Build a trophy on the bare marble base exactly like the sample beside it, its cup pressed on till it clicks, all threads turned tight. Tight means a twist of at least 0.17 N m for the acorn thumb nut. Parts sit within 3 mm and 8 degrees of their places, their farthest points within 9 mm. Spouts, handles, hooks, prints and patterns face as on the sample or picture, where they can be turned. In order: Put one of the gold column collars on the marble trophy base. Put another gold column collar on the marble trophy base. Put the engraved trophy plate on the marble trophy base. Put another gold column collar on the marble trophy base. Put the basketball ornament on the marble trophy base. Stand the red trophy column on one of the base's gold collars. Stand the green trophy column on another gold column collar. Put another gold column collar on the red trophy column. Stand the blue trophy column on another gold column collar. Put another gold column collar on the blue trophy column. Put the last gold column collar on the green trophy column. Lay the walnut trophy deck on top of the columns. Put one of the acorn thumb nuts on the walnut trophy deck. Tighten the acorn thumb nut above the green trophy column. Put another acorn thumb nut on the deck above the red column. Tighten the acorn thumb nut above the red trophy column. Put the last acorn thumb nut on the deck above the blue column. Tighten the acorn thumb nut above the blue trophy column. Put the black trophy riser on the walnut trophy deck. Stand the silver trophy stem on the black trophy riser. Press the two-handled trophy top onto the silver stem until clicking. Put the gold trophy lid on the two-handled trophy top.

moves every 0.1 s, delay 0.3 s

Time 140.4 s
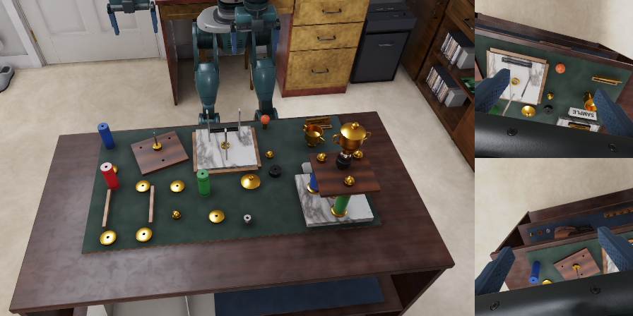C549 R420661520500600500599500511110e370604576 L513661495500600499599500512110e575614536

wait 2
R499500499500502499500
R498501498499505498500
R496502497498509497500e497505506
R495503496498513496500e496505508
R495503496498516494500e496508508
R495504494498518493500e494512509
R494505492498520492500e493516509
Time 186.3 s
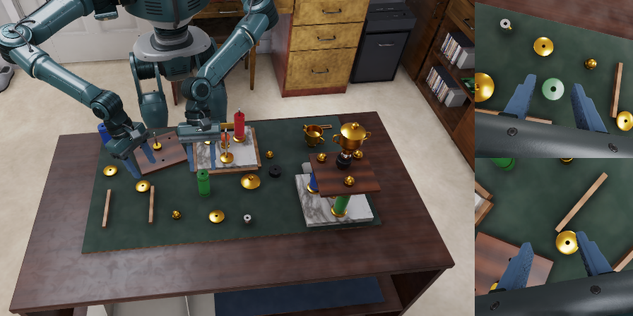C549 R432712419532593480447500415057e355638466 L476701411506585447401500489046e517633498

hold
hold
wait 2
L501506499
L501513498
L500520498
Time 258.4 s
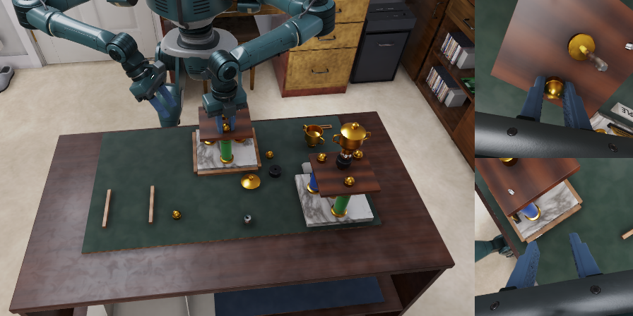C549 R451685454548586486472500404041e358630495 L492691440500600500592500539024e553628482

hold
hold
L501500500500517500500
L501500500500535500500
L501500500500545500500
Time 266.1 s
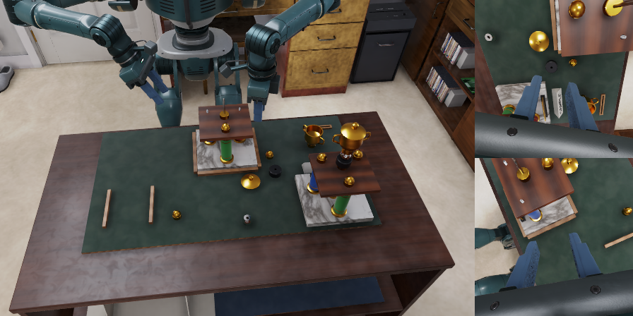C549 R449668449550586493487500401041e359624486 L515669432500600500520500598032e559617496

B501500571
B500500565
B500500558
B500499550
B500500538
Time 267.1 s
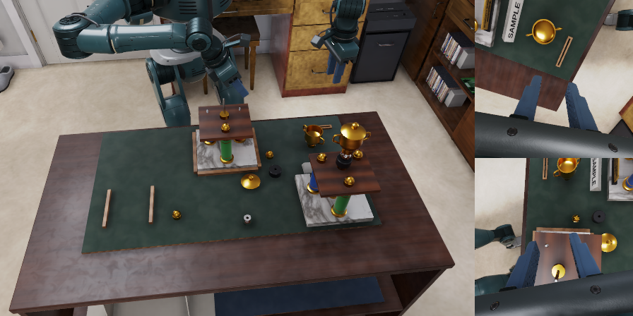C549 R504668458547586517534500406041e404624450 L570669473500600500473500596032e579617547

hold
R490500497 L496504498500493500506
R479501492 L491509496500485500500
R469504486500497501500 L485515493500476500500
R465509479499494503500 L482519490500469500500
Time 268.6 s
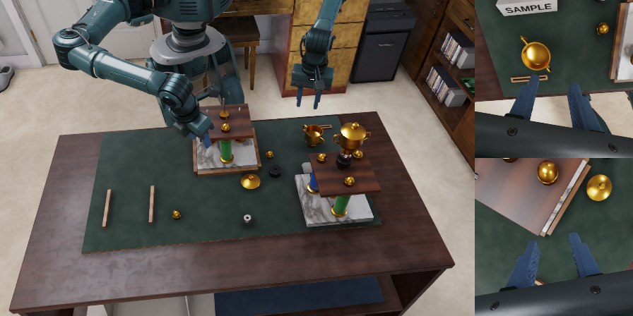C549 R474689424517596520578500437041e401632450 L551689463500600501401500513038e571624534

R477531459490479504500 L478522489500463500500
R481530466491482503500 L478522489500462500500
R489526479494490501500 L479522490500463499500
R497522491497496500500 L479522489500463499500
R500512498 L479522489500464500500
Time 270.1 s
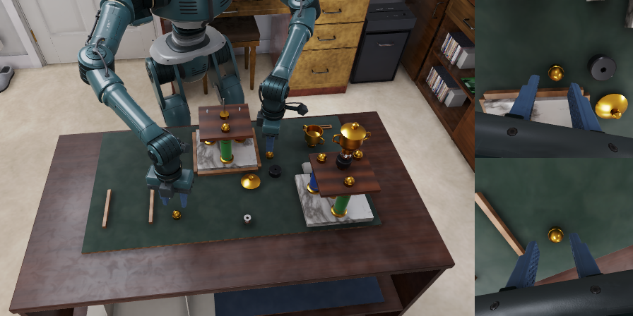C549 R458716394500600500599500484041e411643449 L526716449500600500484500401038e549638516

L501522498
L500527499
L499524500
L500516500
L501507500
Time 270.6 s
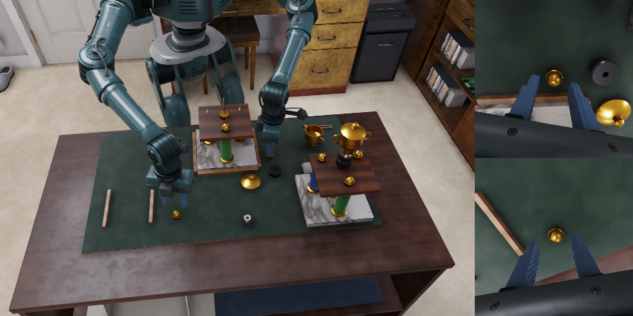C549 R458716394500600500599500484041e411643449 L526722448500600500484500401038e547642515

L500503500
hold
L500500500500500500476
hold
hold
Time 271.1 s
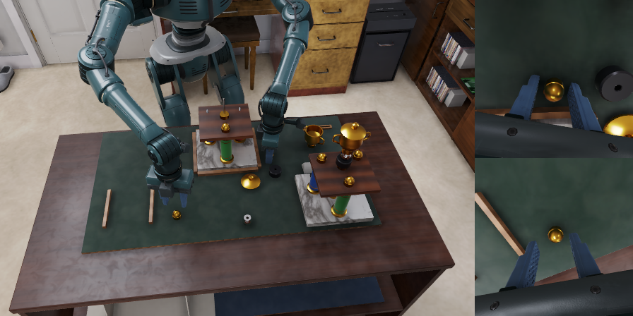C549 R458716394500600500599500484041e411643449 L526729448500600500484500401038e545646515

hold
hold
hold
L500491500500500500490
L500480500
L499465500
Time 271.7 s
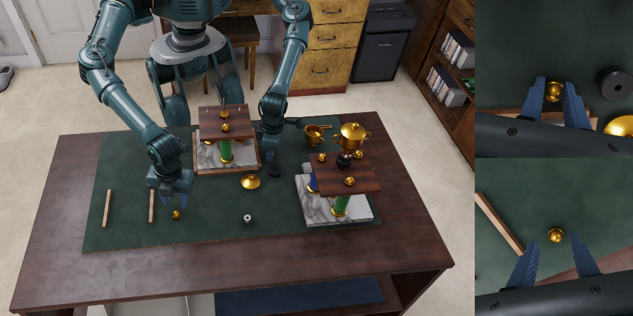C549 R458716394500600500599500484041e411643449 L526729448500600500484500401023e545646515

L499454500500499500500
L496447501
L491445504500498500500
L484448508501495500500
L476452511501493500500e498466504
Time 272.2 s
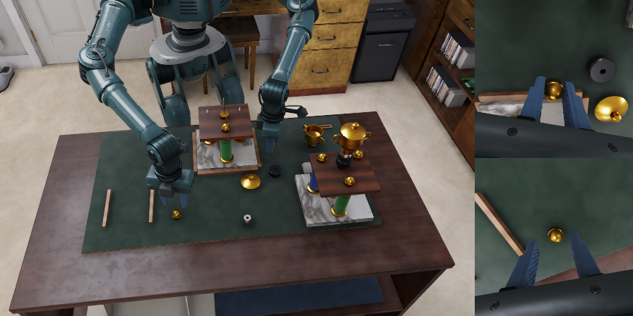C549 R458716394500600500599500484041e411643449 L526715448500600500484500401023e549638516

L466461515500491500500
L459472518500489500500
L458484519501488500500
L463494517501490500500
L475504512500493501500
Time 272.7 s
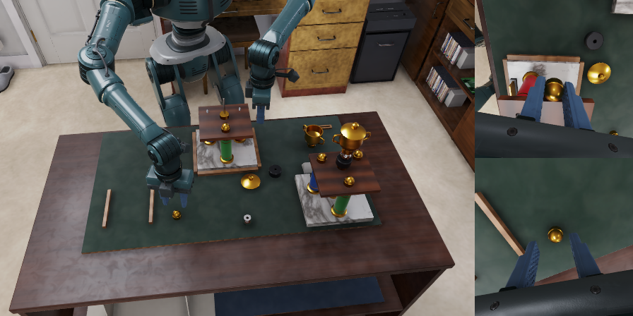C549 R458716394500600500599500484041e411643449 L515689453500600499494499400023e550620518

L487509506
R500500500 L495508502500499500500
hold
hold
hold
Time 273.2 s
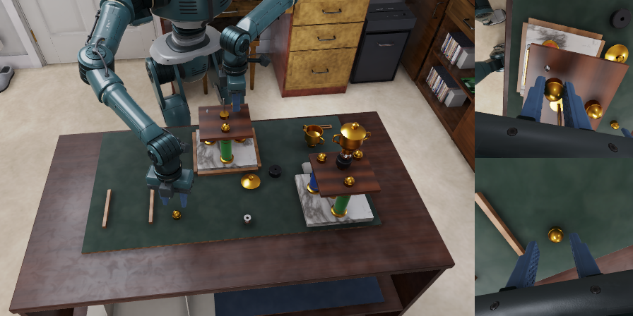C549 R458716394500600500599500484041e411643449 L498686460500600500510500400023e545616517

L507500504
L512501508
L512503508
L507506505
L502507502
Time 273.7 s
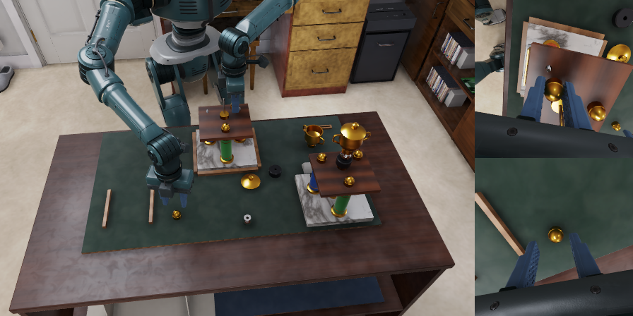C549 R457716394500600500599500484041e411643449 L499687460500600500510500400023e545616517

L500506500
L500503500
hold
L501502500
hold
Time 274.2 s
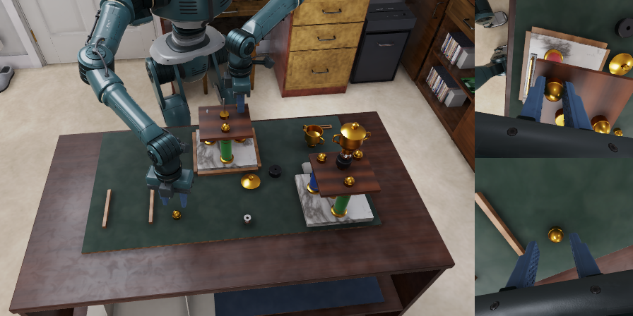C549 R457716394500600500599500484041e411643449 L502690463500600500510500400023e549616518

L501502500501502500500
L501502500501516500500
L501502500500532500500
L501502500500543500500
L501500500500550500500
L501500500500552500500
L501500500500552500500
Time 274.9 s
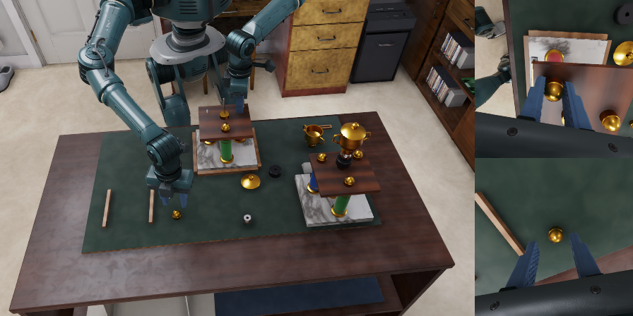C549 R457716394500600500599500484041e411643449 L502690463500600500486500401023e549618518

L501500500500553500500
L501500500500553500500
L501500501500553500500
L501500501500553500500
L501500500500553500500
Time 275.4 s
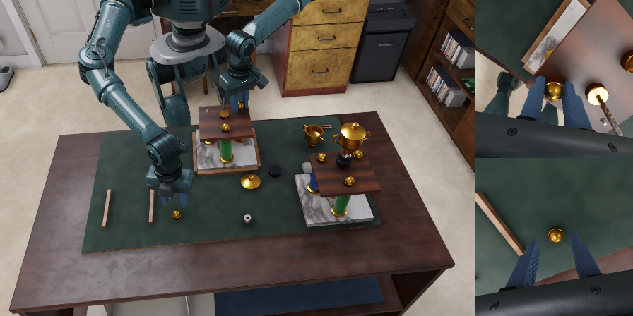C549 R457716394500600500599500484041e411643449 L502690463500600500411500455023e551622518

L501500500501552500500
L501500500501553500500
L501500501500552500500
L502500500500553500500e501500501
L502500500500553500500
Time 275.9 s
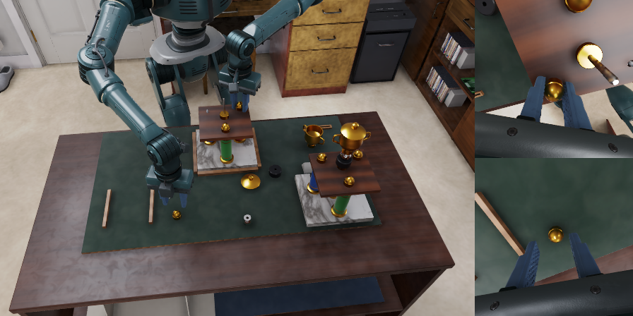C549 R457716394500600500599500484041e411643449 L502690463500600500413500549023e551625518

L502500500500553500500
L502500500500552500500
L502500500500553500500
L502500500500553500500
L502500500500552500500
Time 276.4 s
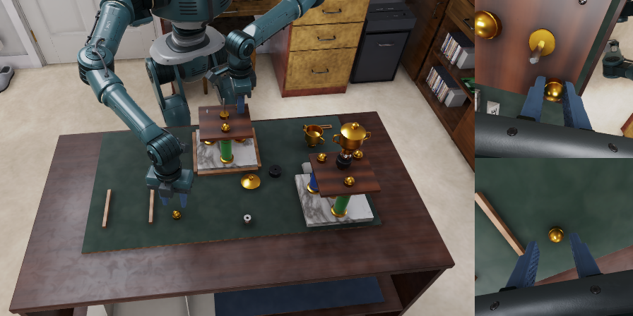C549 R457716394500600500599500484041e411643449 L502691463500600500492500600023e552627518

L501500500500553500500
L501500500500553500500
L501500499500553500500
L501500499500552500500
L501500500500551500500
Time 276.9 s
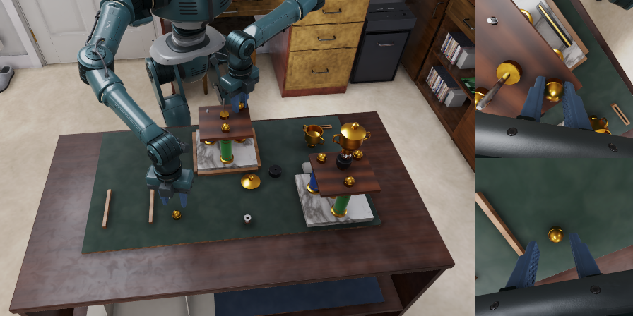C549 R457716394500600500599500484041e411643449 L502691463499600500579500561023e552629518

L501500500500547500500
L501500500500540500500e500499500
L501500499500524500500
hold
hold
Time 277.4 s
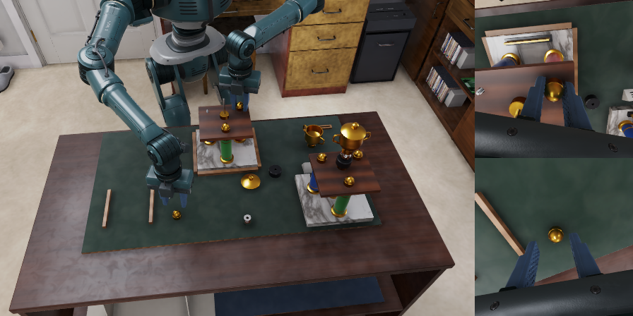C549 R457716394500600500599500484041e411643449 L502691463500600500598500480023e553631518

hold
L501500500499487499510
L501499500499472499508
L500499500500459500500
L499500500500451500500
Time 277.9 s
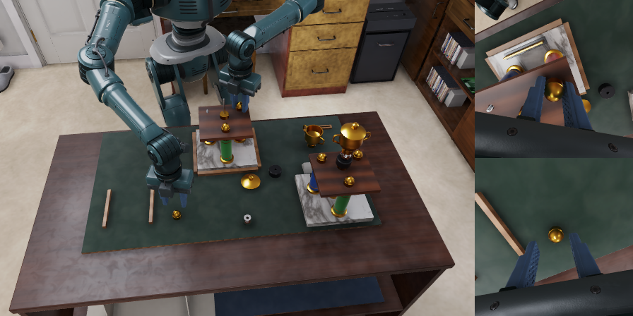C549 R457716394500600500599500484041e411643449 L502691463500600501588501452023e552631518

L499500500500447500500
L500500500500446500500
L500500500500446500500
L500500500500447500500e499493500
L500500500500446500500
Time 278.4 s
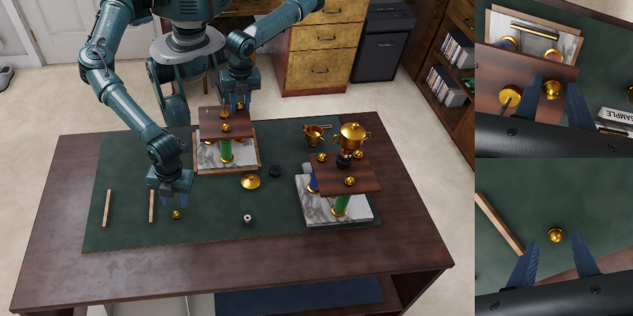C549 R458716394500600500599500484041e411643449 L502690463500600500597500525031e552630518

L500499500500447499500
L500500500500447499500
L500500500500447500500
L500500500500447500500
L500500500500446500500
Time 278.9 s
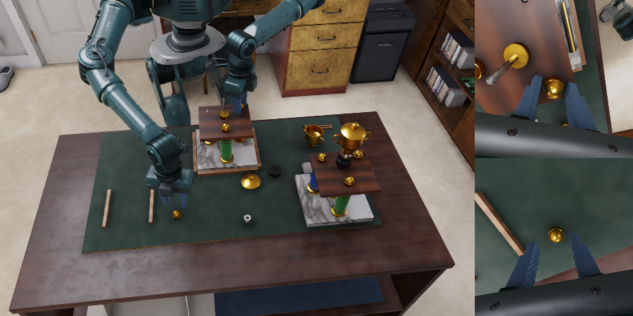C549 R457716394500600500599500484041e411643449 L502690463500600500531500595031e552627518

L500500500500447500500
L500500500500446500500
L500500500500446499500
L500500500500447499500
L500499500500447499500
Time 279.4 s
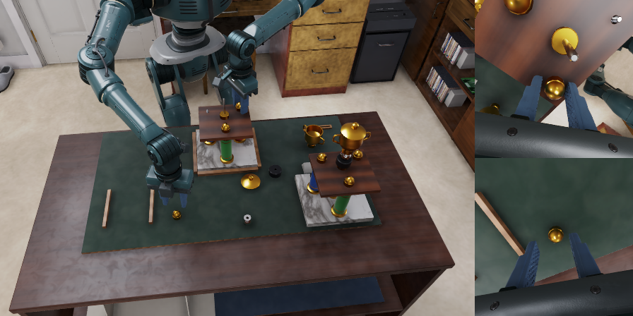C549 R457716394500600500599500484041e411643449 L502690463500600500437500578031e552626518

L500499500500447500500
L500500500500447500500e498490501
L500500500500447500500
L499500500500446499500
L500500500500447499500
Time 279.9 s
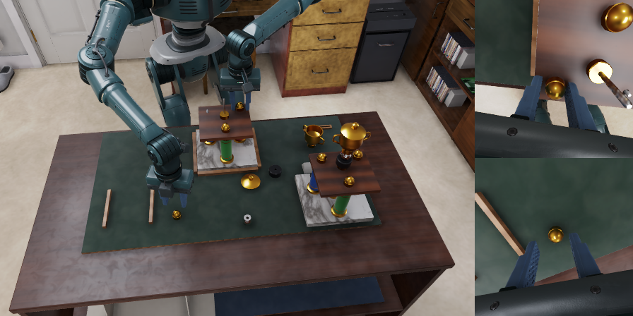C549 R457716394500600500599500484041e411643449 L502690463500600500401500489031e551623518

L500500500500446500500
L501500500500446500500
L500500500500446500500
L500500500500447499500
L500500500500453499500
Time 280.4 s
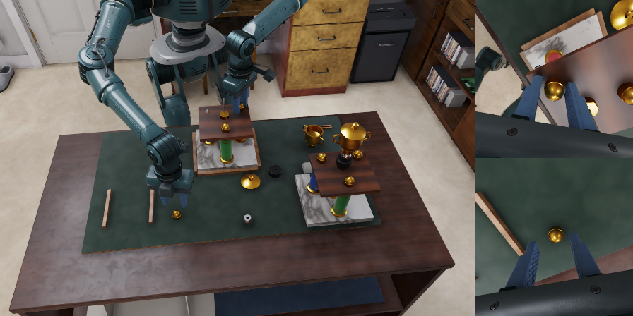C549 R457716394500600500599500484041e411643449 L502690463500600500455500411031e550619518

L500500500500460500500
L500500500500476500500
hold
hold
L500500500500500500480
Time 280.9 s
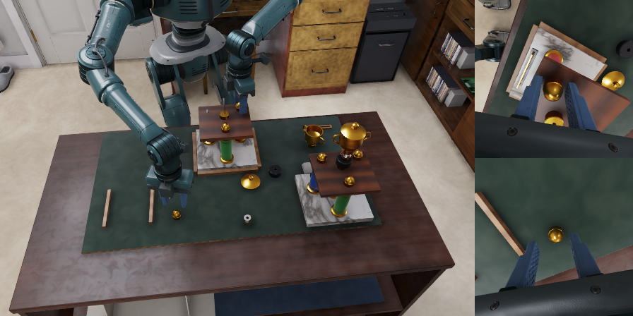C549 R457716394500600500599500484041e411643449 L502690463500600500542500409031e548615518

hold
hold
hold
hold
hold
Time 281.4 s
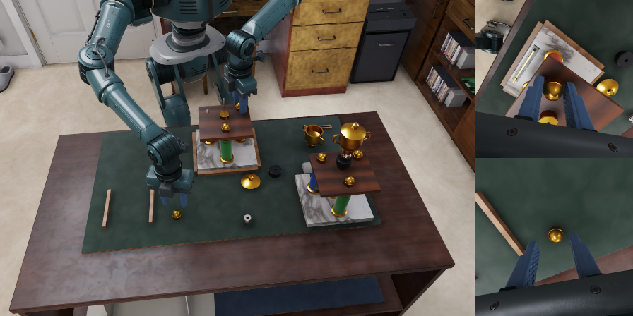C549 R457716394500600500599500484041e411643449 L502690463500600500549500413025e548615518

L501500499500517500500
L501500499500534500500
L500500499500545501500
L500500499500550501500
L500500500500552501500
L500500500500553501500
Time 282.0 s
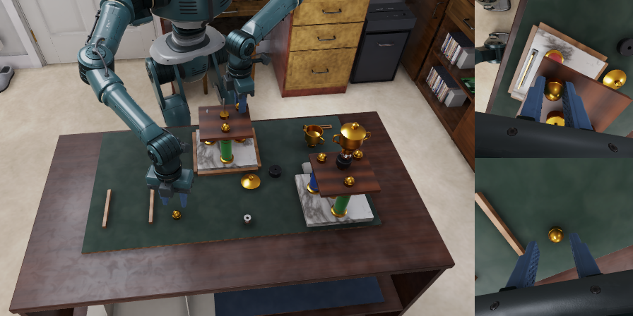C549 R457716394500600500599500484041e411643449 L502690463500600500534500406024e549616518

L500500500500552501500
L500500501500553501500
L500500501500553501500
L501500501501554501500
L501500501501553501500
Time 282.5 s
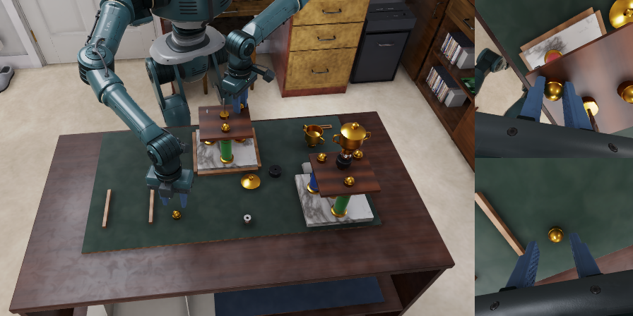C549 R457716394500600500599500484041e411643449 L502690463500600500436500423024e550620518

L501500501500553501500
L501500501500553501500
L501500502500554500500
L502500501501553500500
L502500501501553500500e501500501
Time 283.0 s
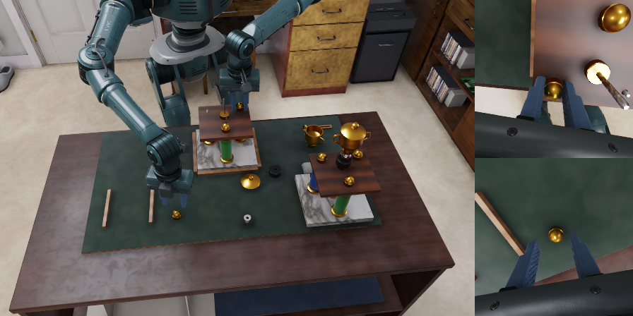C549 R457716394500600500599500484041e411643449 L502690462500600500400500500024e551624518

L502500501501553500500
L502500501501553500500
L503500501501553500500
L503500500501553500500
L503500500501553500500
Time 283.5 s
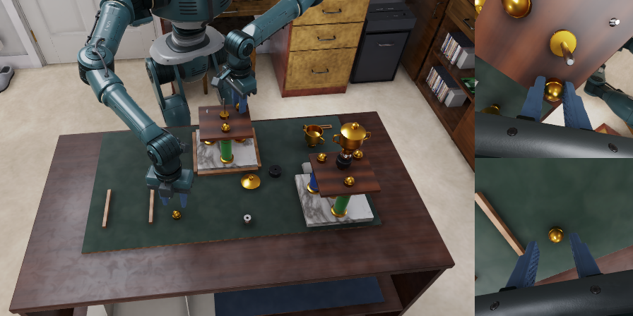C549 R457716394500600500599500484041e411643449 L502690463500600499446501584024e551626518

L503500500501553500500
L503500500501552500500
L503500499501553500500
L502500499500552500500
L502500499500553500500
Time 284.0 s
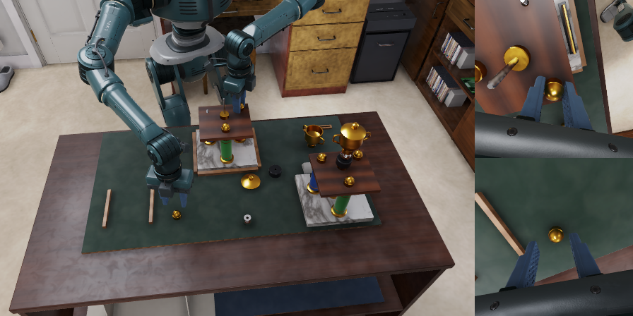C549 R457716394500600500599500484041e411643449 L502690463500600499549501587024e552628518

L502500499500554500500
L502500499500552500500
L501500499500547500500
L501500499500539500500
L501500499500524500500
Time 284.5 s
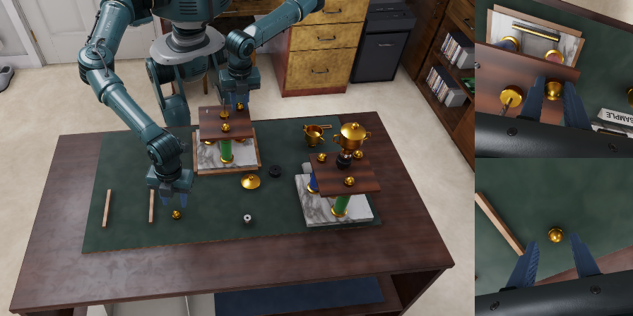C549 R457716394500600500599500484041e411643449 L502690463500600500600500507024e553630518

hold
hold
hold
L500500499500486500510e499494500
L500500499500472500508
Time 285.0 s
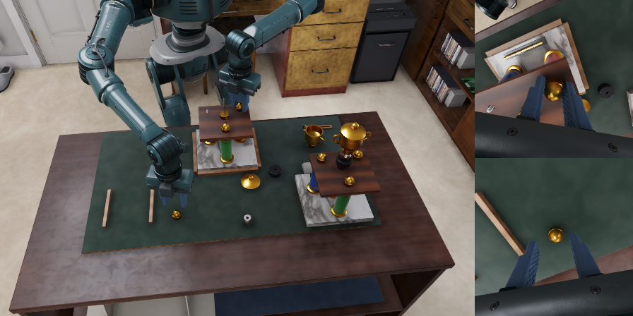C549 R457716394500600500599500484041e411643449 L502691463500600500588500452024e553631518

L500500499500459500500
L500500500500451500500
L500500500500447500500
L500500500500447500500
L500500500500447500500
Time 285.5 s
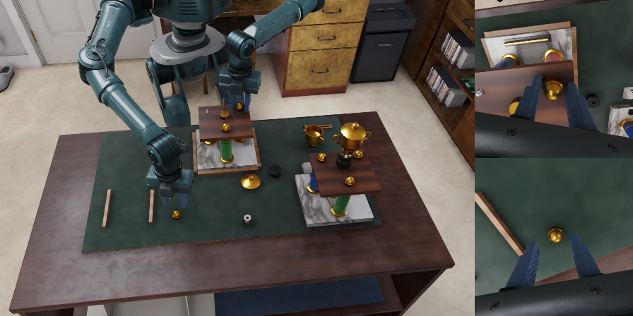C549 R458716394500600500599500484041e411643449 L502691463500600500599500486032e552629518

L500500500500447500500
L500500500500446499500
L500500500500447499500
L500500500500447500500
L500500500500446500500
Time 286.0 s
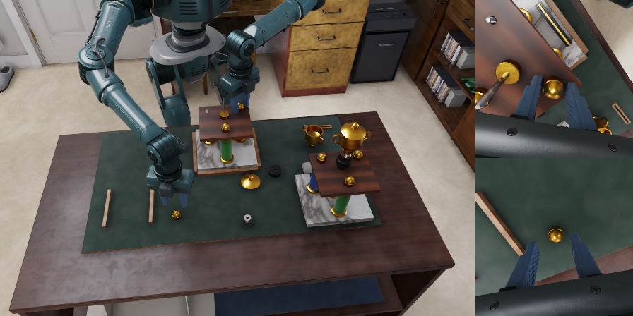C549 R457716394500600500599500484041e411643449 L502691463500600500566500575032e552628518

L500500500500446500500
L500500500500446500500
L500500500500447500500
L500500500500446499500
L500500500500447499500
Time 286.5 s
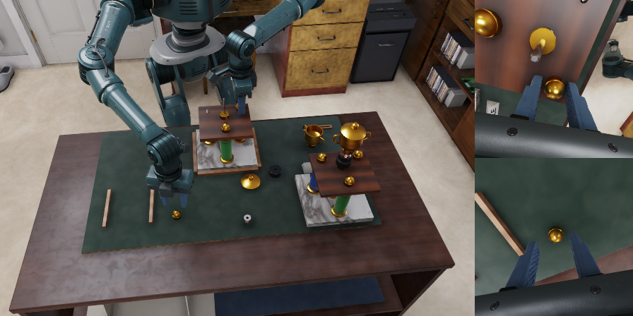C549 R458716394500600500599500484041e411643449 L502691463500600500482500598032e552627518

L500500500500447500500e499493500
L500500500500446500500
L500500500500447499500
L500500500500447499500
L500499500500447500500
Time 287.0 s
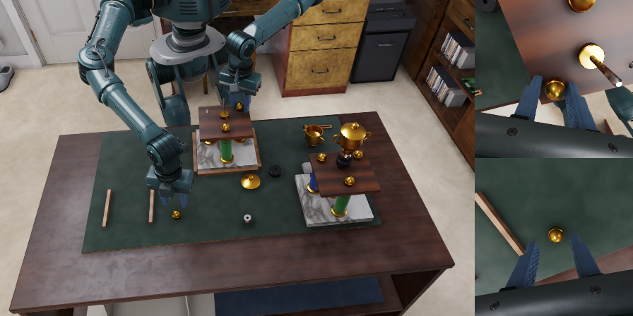C549 R457716394500600500599500484041e411643449 L502691463500600500404500529032e551624518

L500500500500447500500
L500500500500446499500
L500500500500447499500
L500500500500447500500
L500500500500447500500e497490501
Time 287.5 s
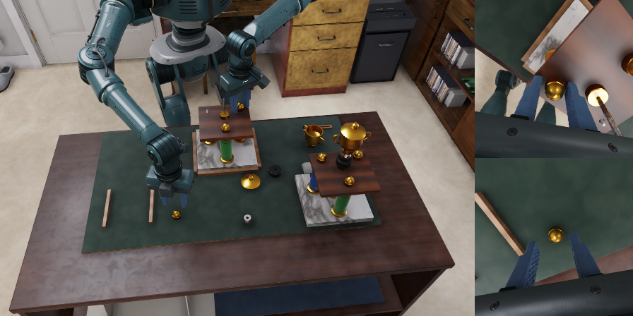C549 R458716394500600500599500484041e411643449 L502690463500600500423500436032e551622518

L500500500500447500500
L500500500500452499500
L500500500500460499500
L500500500500476500500
hold
